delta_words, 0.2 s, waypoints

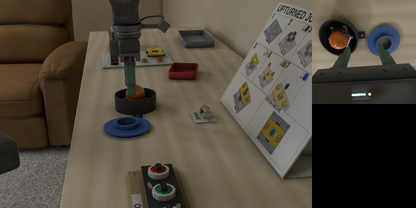R -71 307 953, 0 100 0, 13 0 -99, 68. Camera 394, -1 35 94, 100 3 0

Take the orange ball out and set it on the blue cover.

R right 5 away 49 tipaway 0
